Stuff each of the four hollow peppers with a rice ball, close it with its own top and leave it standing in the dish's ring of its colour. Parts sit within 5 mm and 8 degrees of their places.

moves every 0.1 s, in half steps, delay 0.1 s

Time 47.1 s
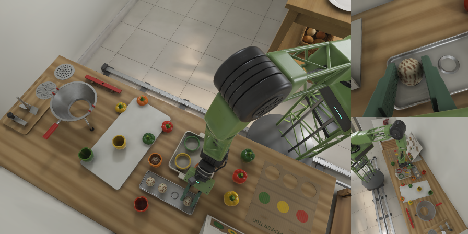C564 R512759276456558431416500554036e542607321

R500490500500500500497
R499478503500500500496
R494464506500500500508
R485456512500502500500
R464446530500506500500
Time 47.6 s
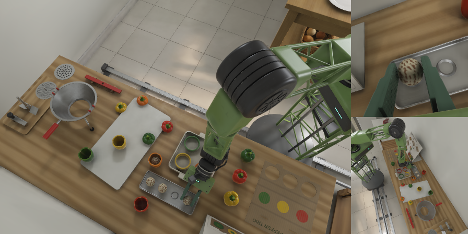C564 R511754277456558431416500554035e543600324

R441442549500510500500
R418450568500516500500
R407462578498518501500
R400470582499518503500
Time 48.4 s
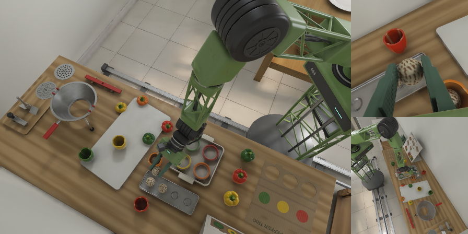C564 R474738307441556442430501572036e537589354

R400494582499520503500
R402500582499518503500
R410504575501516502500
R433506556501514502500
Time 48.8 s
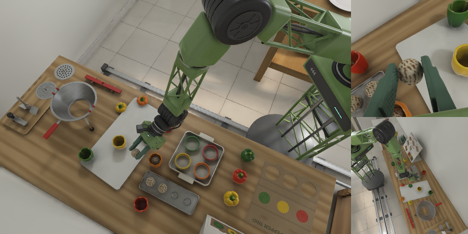C564 R453737326433555451441500581036e532593366

R456504537500510500500
R478502516
R494500506500502500500
hold
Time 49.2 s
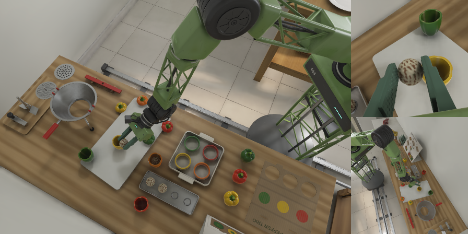C564 R444738333430555455446500584036e530595369

R502500499
hold
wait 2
R501502497
hold
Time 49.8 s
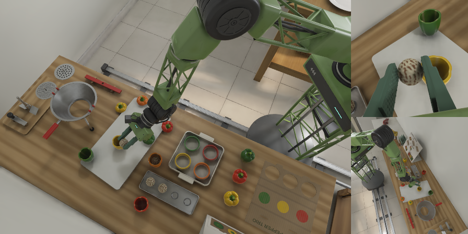C564 R444738333430555455446500584036e530595369

R500500500
hold
hold
R487502511
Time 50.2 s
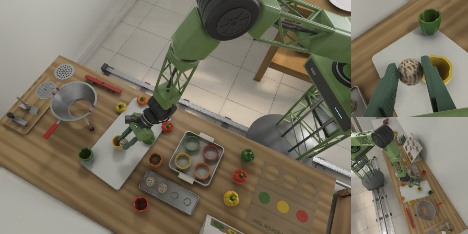C564 R445738332430555455446500584036e530595369

R472504523
R462510531
R466518529
R477526519
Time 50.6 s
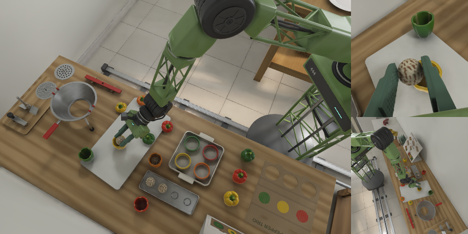C564 R438739337430555455446500584036e528599374

R490530508
R496526501
R498518501
R500508500
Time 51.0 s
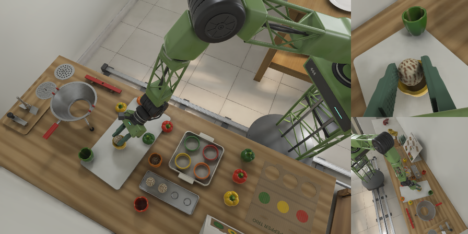C564 R436745339430555455446500584036e525604374

R502504499500500500512
hold
hold
hold
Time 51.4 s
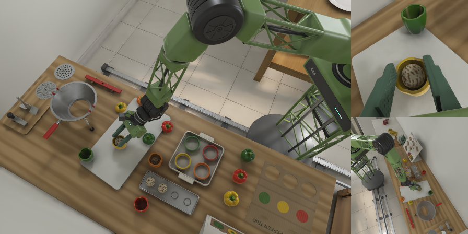C564 R436746339430555455446500584048e525605374

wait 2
R501488502
R503476509
R512470528500504500500
R519472548500506500500
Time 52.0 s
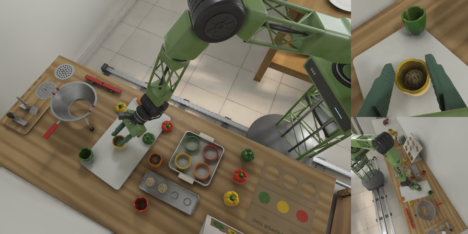C564 R437743341430555455446500584048e527600376

R531482576500510500500
R541494602500512500500
R547502615502514499500
R548510617501514497500
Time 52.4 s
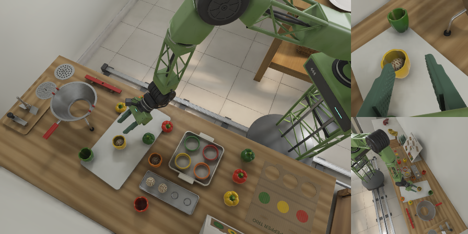C564 R445740359426555461453500588048e528595388

R547514615499514498500
R546516617499514498500
R547516613501514497500
R543516602502514499500
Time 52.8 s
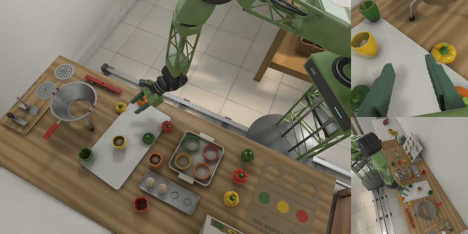C564 R455743385423556469463501593048e529594405

R531514576500510500500
R520510550500506500500
R511504524
hold
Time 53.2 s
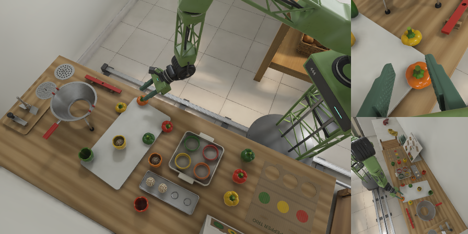C564 R462745400421556474469500595048e529595414

R500502500
hold
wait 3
R498498501
hold
